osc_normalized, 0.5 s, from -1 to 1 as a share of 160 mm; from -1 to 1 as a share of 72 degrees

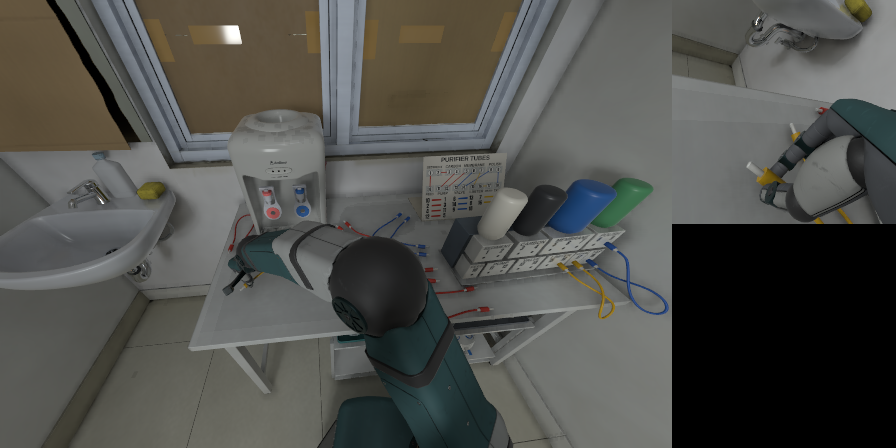R 358 539 801, 0 -4 -100, 48 87 -3, 1, tips 15 35 124, 16 58 126, 7 44 64. Base. Camera 22 190 1397, 73 15 -66, 20 -98 0

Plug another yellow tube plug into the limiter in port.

[-0.589, -0.256, 0.058, -0.124, -0.066, 0.287, 1.00, 0.000, 0.000, 0.000, 0.000, 0.000, 0.000, 0.000, 0.007, -0.003, 0.000, 0.000, 0.000]
